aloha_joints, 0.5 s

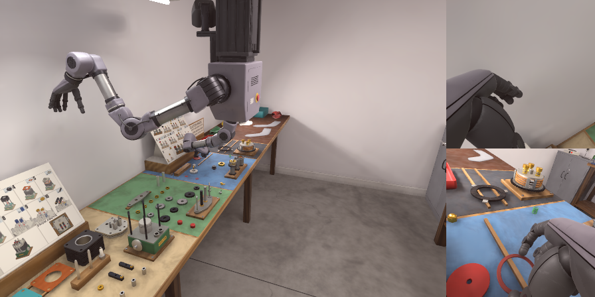R joints 13 4 59 -35 -90 152, 414 -438 857, 24 -29 -93, -77 -64 -1, 31, tips 15 15 110, 24 78 112, 5 44 66, -12 41 59, -27 39 54. L joints 56 27 95 28 -114 3, 593 424 1370, 0 0 -100, -100 0 0, 96, tips 15 12 123, 26 -105 124, 5 -106 125, -16 -106 122, -40 -102 103. Torso joints 789. Base. Camera -426 1251 1618, 35 -87 -35, -93 -37 0
[0.984, 0.463, 1.665, 0.481, -1.993, 0.047, 1.00, 0.015, 0.012, 0.123, 0.026, -0.105, 0.124, 0.005, -0.106, 0.125, -0.016, -0.106, 0.122, -0.040, -0.102, 0.103, 0.221, 0.062, 1.026, -0.606, -1.571, 2.660, 0.32, 0.015, 0.015, 0.110, 0.024, 0.078, 0.112, 0.005, 0.044, 0.066, -0.012, 0.041, 0.059, -0.027, 0.039, 0.054, 0.789, 0.000, 0.000, 0.000]

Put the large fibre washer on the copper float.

[0.983, 0.463, 1.666, 0.480, -1.992, 0.046, 1.00, 0.015, 0.012, 0.123, 0.026, -0.105, 0.124, 0.005, -0.106, 0.125, -0.016, -0.106, 0.122, -0.040, -0.102, 0.103, -0.228, 0.106, 1.651, -0.563, -1.734, 2.584, 0.17, 0.016, 0.018, 0.109, 0.024, 0.075, 0.111, 0.005, 0.044, 0.066, -0.011, 0.041, 0.059, -0.027, 0.039, 0.054, 0.789, 0.000, 0.000, 0.000]
